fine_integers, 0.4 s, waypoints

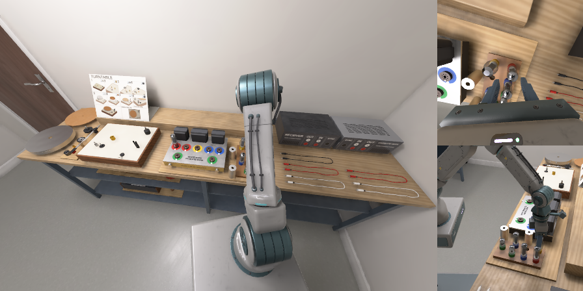R 578 -177 158, 0 0 -100, 4 -100 0, 46. Base. Head -10 48. Camera 1 136 759, 66 -11 -74, -17 -99 0
57795,-17690,15808,-31399,-584,-10,4571,0,0,0,-1725,8371

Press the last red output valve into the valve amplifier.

57572,-18494,14881,-31432,-611,-13,4570,5,0,-7,-1717,8376
